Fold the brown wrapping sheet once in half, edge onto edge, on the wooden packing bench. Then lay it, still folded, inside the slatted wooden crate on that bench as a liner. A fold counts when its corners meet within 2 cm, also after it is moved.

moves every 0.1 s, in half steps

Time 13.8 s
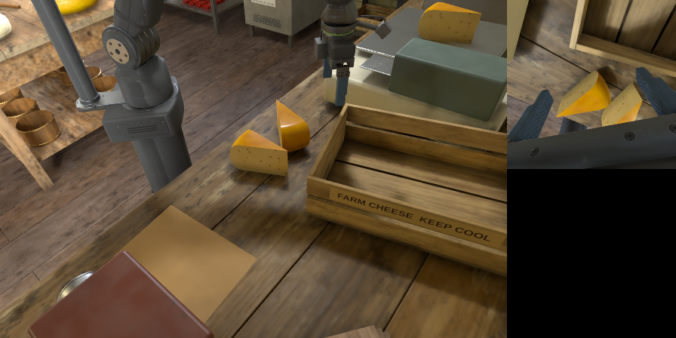C544 R536615431500600500508500400110

hold
R492500494500506500500
R480502482500514500500
R469502469500524500500
R459502459500532500500
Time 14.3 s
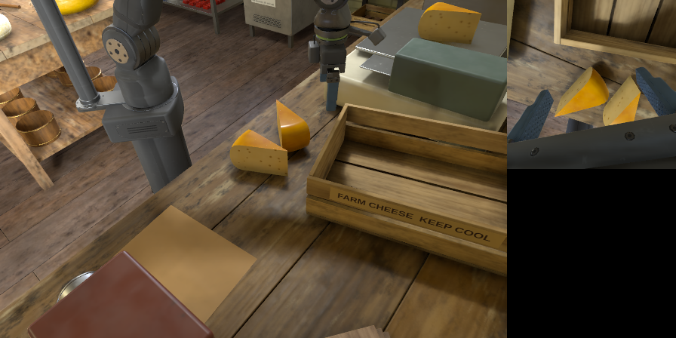C544 R532616427500600500498500400110

R453502457500534500500
R451502455500534500500
R451502455500534500500
R453502455500536500500
R451504455500536500500
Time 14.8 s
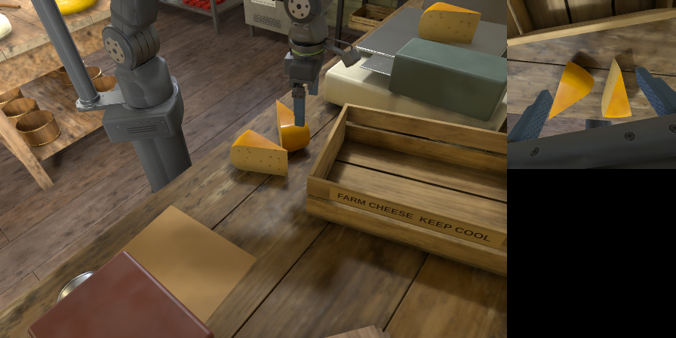C544 R518616414501600500462501407110

R453504455500534502500
R453502455500534502500
R451502453498536500500
R453502455498536500500
R453502455500536500500
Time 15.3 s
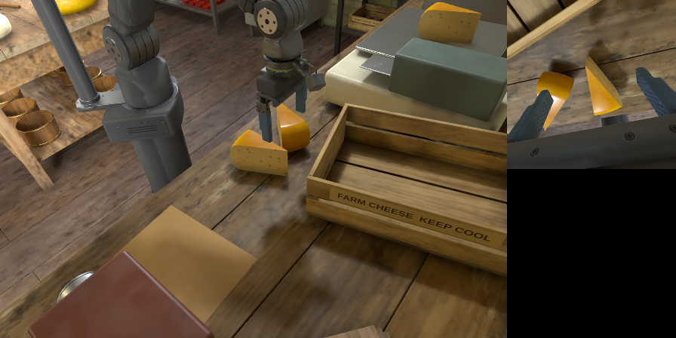C544 R506617403500600500437500423110

R451504455500536500500
R451504455500534500500
R453502457500534502500
R453502455500534502500
R453502455500534500500
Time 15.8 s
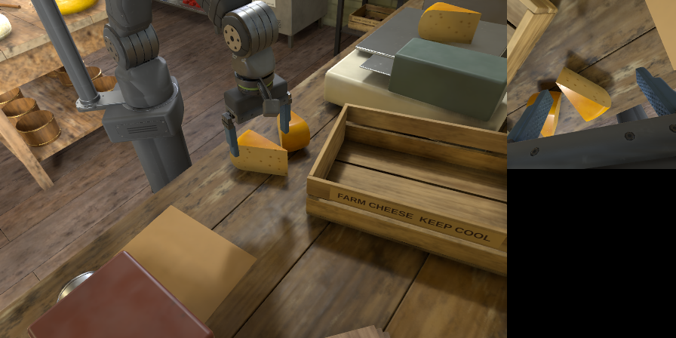C544 R492618389500600500413500450110

R453504455500536500500
R453504455498536500500
R453502455498534500500
R453502455500534500500
R453502455500536502500
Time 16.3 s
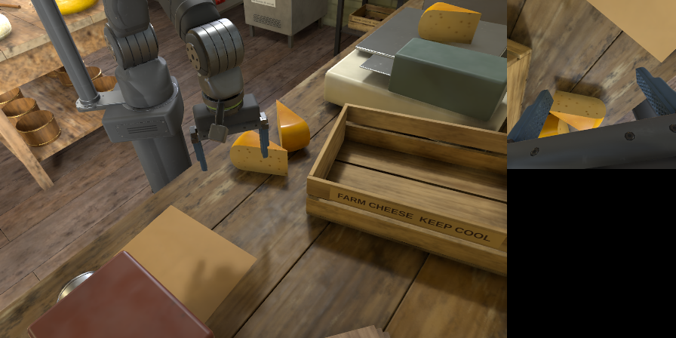C544 R479619377501600500402501482110

R451506455500536502500
R455508457500534500500
R455512455500534500500
R457514459498534500500
R455520459498536500500
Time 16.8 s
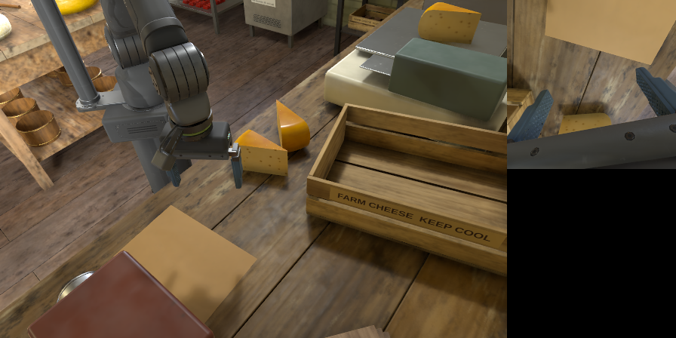C544 R466622365500600500401500515110

R459524461500534500500
R459530461500534500500
R461534463500534502500
R461536463500536502500
R461538463500536500500
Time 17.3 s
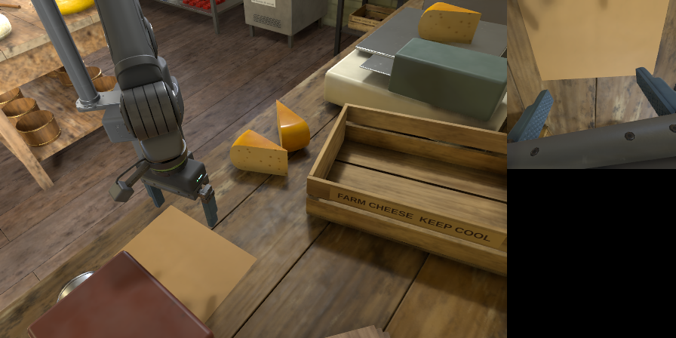C544 R457630356500600500410500543110

R465534465498532500500
R471530471498526500500
R482518484500516500500
R492506494500506500500
hold
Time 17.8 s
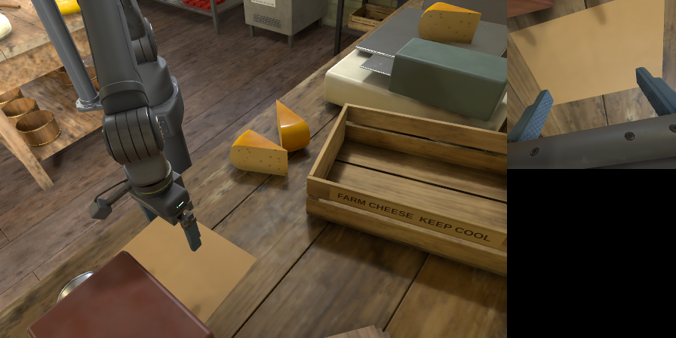C544 R450636350500600500420500560110

R500500500
hold
R500510500
R500522500
R498542502
R498562502
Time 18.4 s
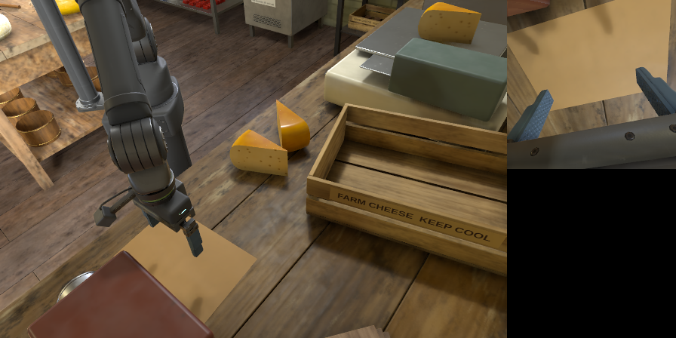C544 R450642350500600500420500560110

R498572502
R498570502
R498554502
R498540500
R500524500
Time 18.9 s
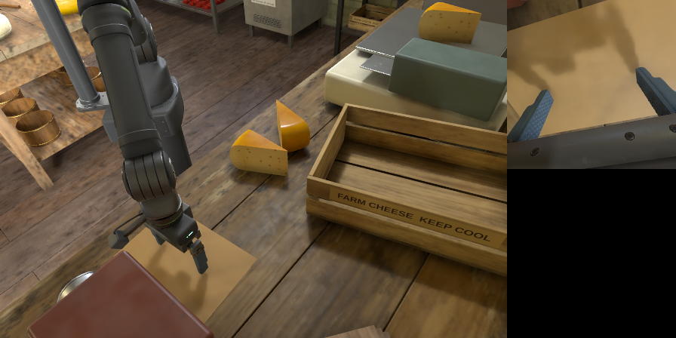C544 R449657350500600500420500560110

R500510500
hold
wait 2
R500502500
R500508500
R500510500
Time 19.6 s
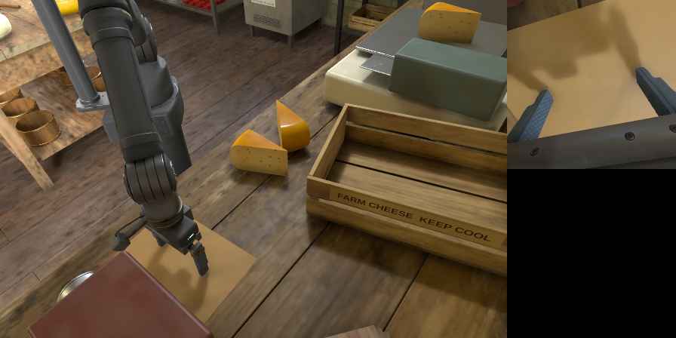C544 R449659351500600500420500560110

R500510500
R500510500
R500500500
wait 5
R500502500
R500504500
hold
hold
R500504500500502500490
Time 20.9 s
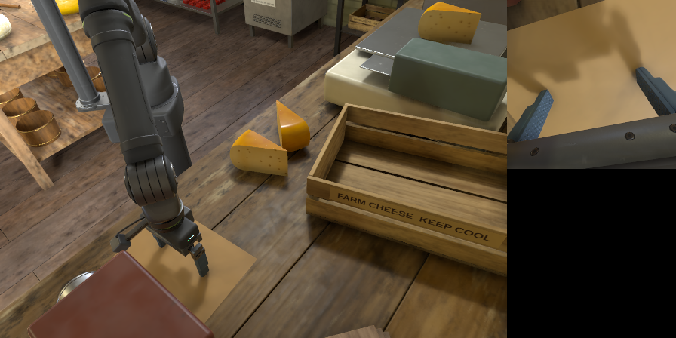C544 R449659350500600500420500560110

R500504500500502500490
R500504500500500500490
hold
R500504500500500500490
R500504500500500500490
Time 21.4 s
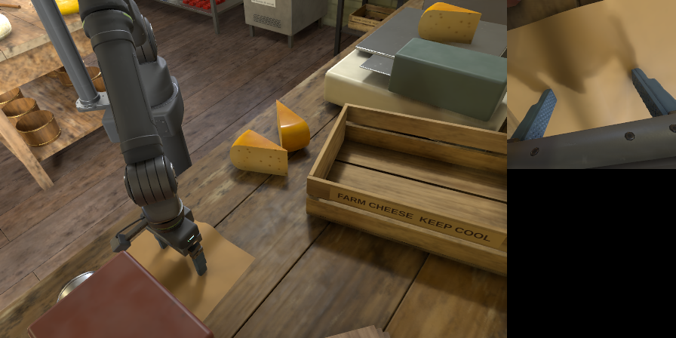C544 R449659350500600500420500561100

R500504500500500500490
hold
R500504500500500500490
R500504500500500500490
R500504500500500500490
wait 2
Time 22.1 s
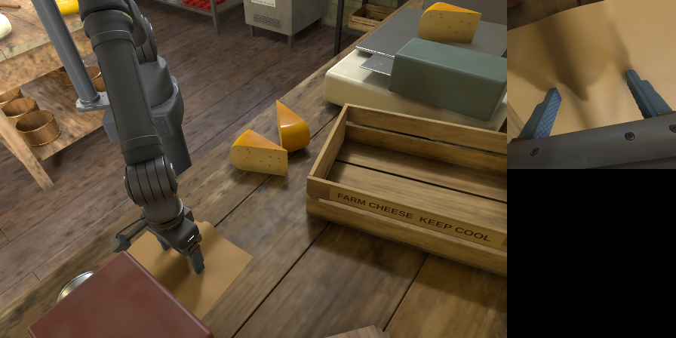C544 R449659350500600500420500561081

R500504502500500500497
hold
hold
R500502500500500500490
R500500500
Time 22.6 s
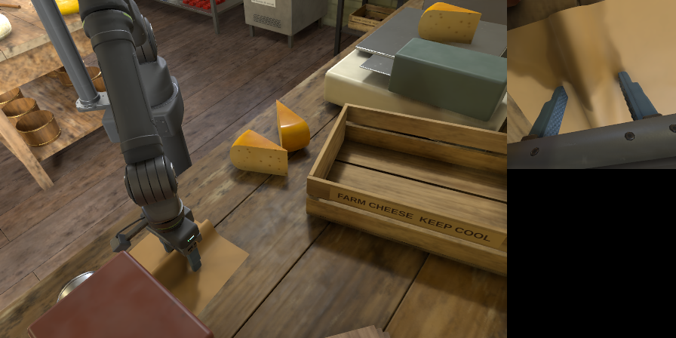C544 R449659350500600500420500560068

R500496500500500500490
R500492500500500500490
R500488500500500500490
R500486500500500500490
R500484500500500500490
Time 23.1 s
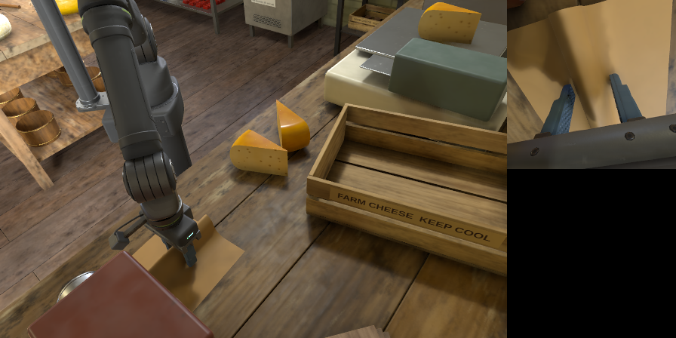C544 R449657350500600500420500560048

R500484500500500500490
R500484500500500500490
R500484500500500500490
R500484500500500500490
R500484500500500500490
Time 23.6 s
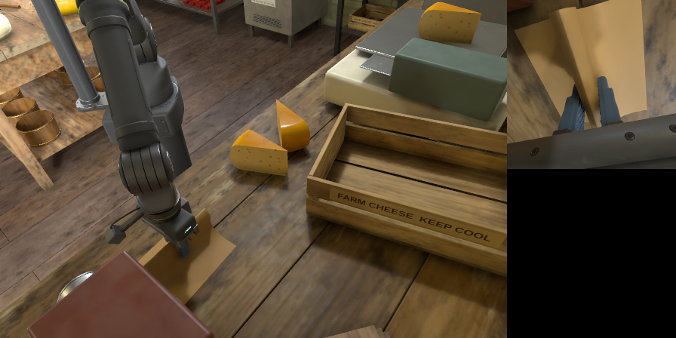C544 R449653350500600500420500560018

R500488500500500500491
R500494500500500500491
R500500500500500500495
hold
R500500500
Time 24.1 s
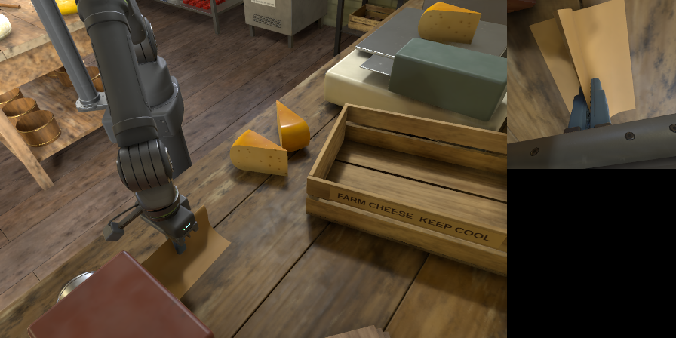C544 R449651350500600500420500560002

hold
R502490500500500498500
R502472498496500496500
R504450496492500492500
R506430496490500488500
R512428492488500482500
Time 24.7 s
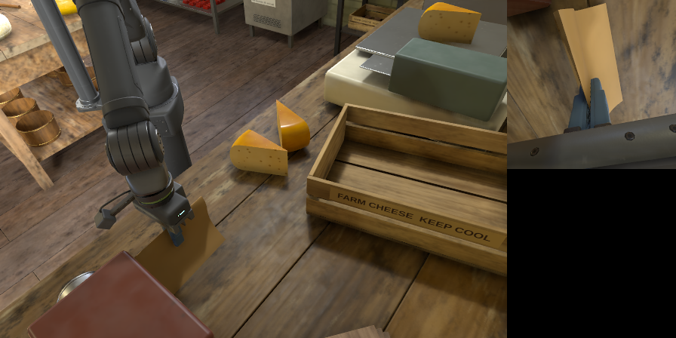C544 R450641350506600495421508560002

R520448486482500476500
R524472480479500470500
R526490479477500468500
R528506481477500468500
R526518483477500470500
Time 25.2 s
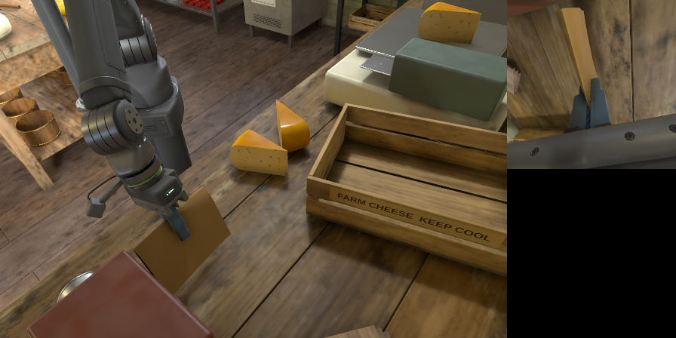C544 R457634345532592476427539556002

R516536488479500472500
R504558496482500476500
R490570504486502482500
R484570510
R482558514
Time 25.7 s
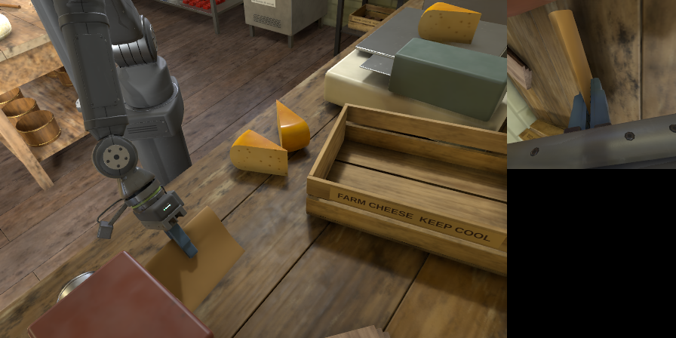C544 R457649345547580464436559549002

R484548514
R488532510500500502500
hold
R500502502
hold
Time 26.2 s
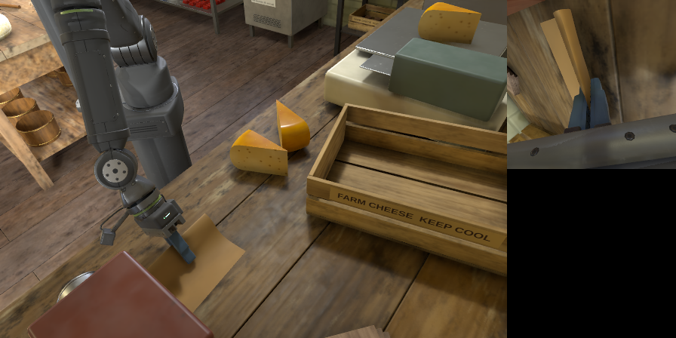C544 R454656347546581464436559549002

hold
hold
R506492494500498500538
R508486492
R496490504
R478494518
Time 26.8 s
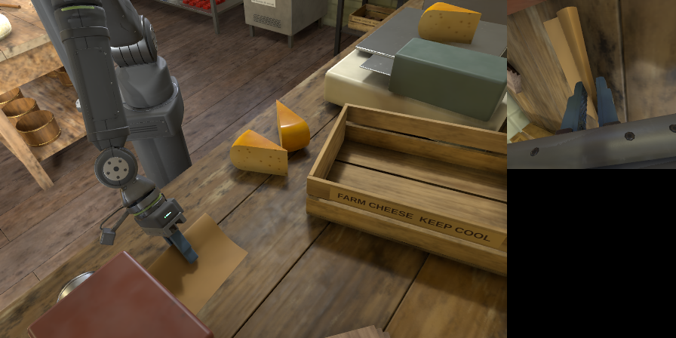C544 R455654347547581464435559549025

R463498527
R459502531
R463504527
R472504521
R484502512
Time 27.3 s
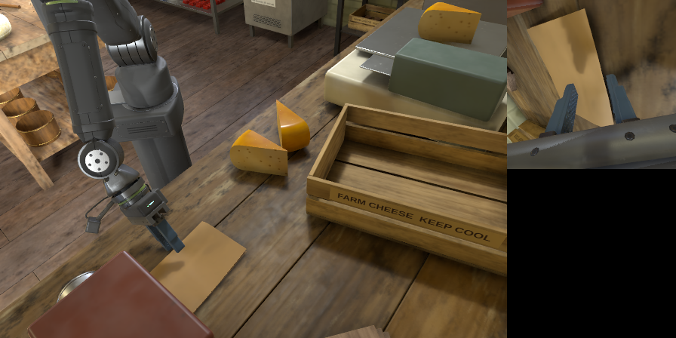C544 R446655353547581464435559549040

hold
hold
hold
hold
R508502494
R516504486
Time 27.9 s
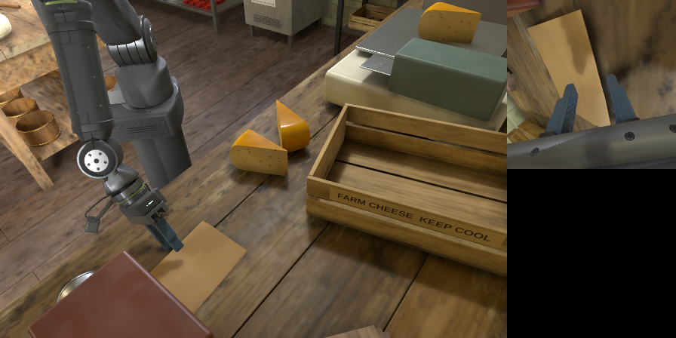C544 R446655353547581464435559549040

R522502484
R520500486
R512500490
R504500496
hold
R500500500500500500460
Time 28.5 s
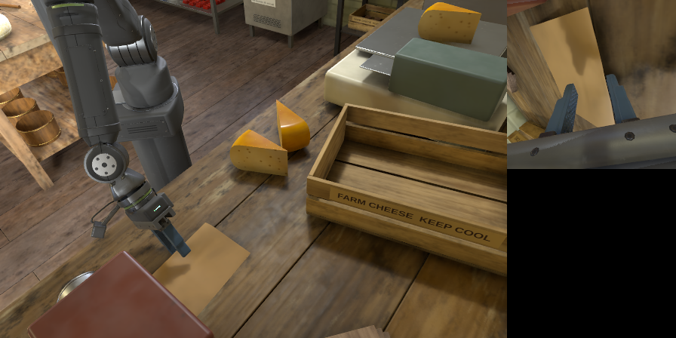C544 R449655351547581464435559549040

hold
hold
hold
hold
hold
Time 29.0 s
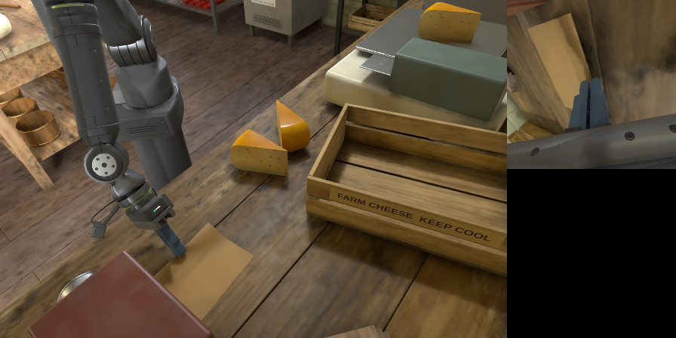C544 R449655351547581464435559549002

R500498500
R502488500
R502480498
R502484498
hold
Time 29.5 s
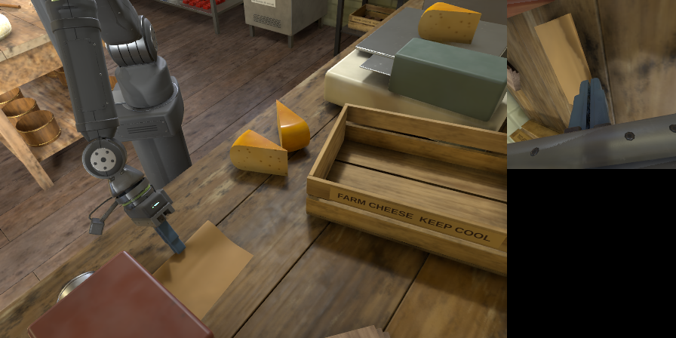C544 R450652350547581464435559549002

hold
hold
R500482500
R500460500
R500434500
R500412500500498500500
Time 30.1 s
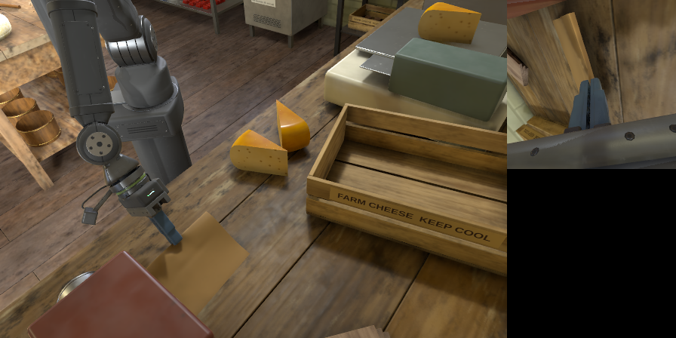C544 R450642350547581464435559549002

R500396500
R500392500500498500500
R506394502
R514392504500496500500
R532400507
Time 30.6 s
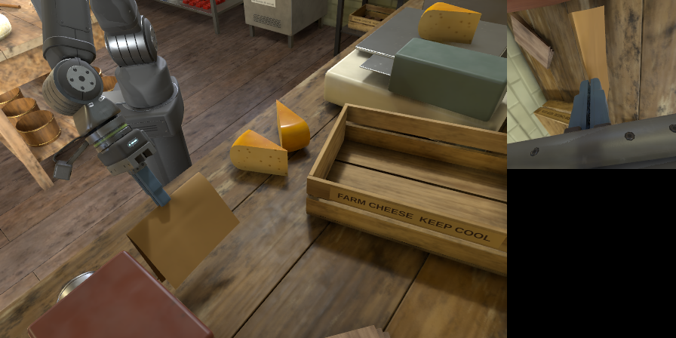C544 R452613351547581465434559547002

R550406511502496500500
R572426517502496500500
R588448522500496498500
R598468524498496498500
R604484526500496500500
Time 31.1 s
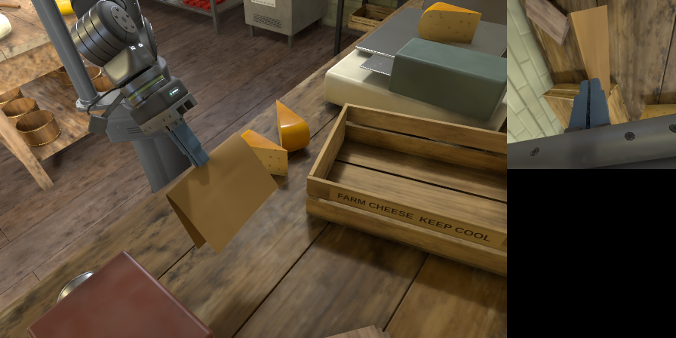C544 R474597357548581467432558545002

R608494526500496500500
R608498524500496498500
R609500528500496498500
R606500526
R607500528500496500500
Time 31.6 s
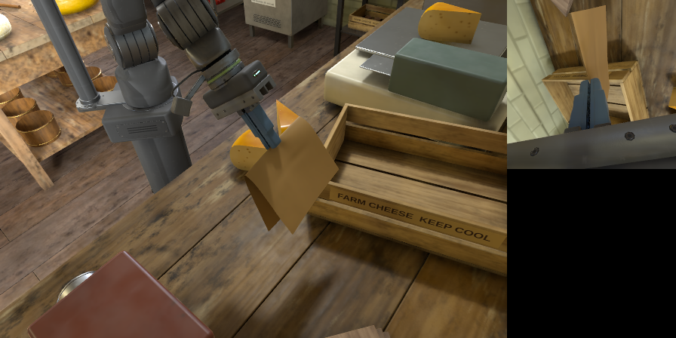C544 R503597364549581469431558543002

R606500526
R608500526500496498500
R608500526500496498500
R604500526500496498500
R603500528500496500500
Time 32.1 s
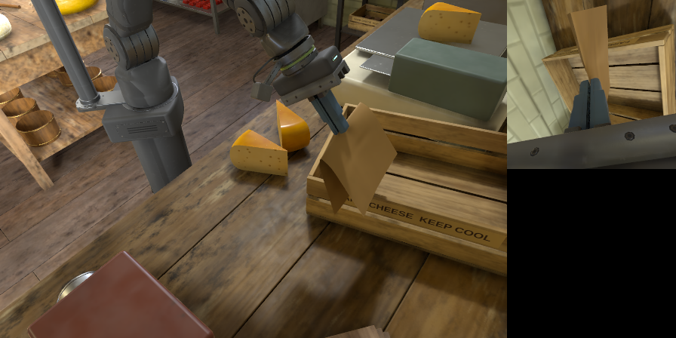C544 R529597370551581471430558541002

R604500526500496500500
R608500526498496498500
R606500526498496498500
R606502526500496500500
R604512526500496500500
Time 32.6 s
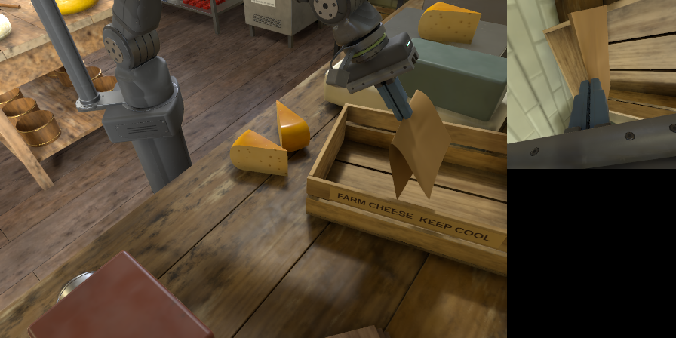C544 R558597377551581472429558539002

R600526524500496498500
R578554520500496498500
R554582513
R528600509500496500500
R508606502
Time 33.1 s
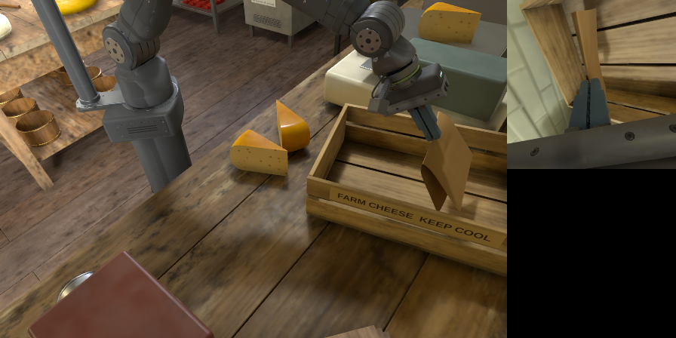C544 R576617382552581474427558537002

R496598502
R490584506500498500500
R482574508500498502500
R478566510502500504500
R476560512502500504500
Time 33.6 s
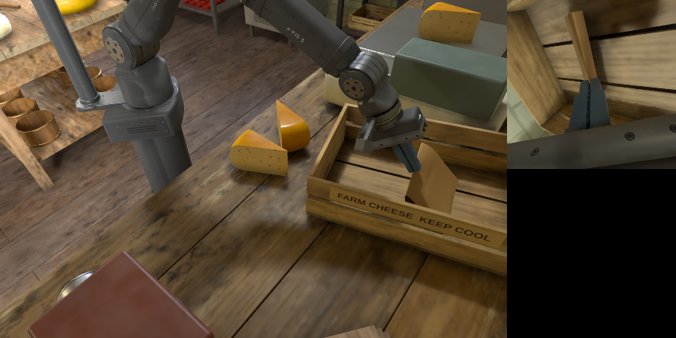C544 R572638384551582475426557537002

R474558513502500504500
R476550512
R482540508502500502500
R490522504
R498506502500500502500
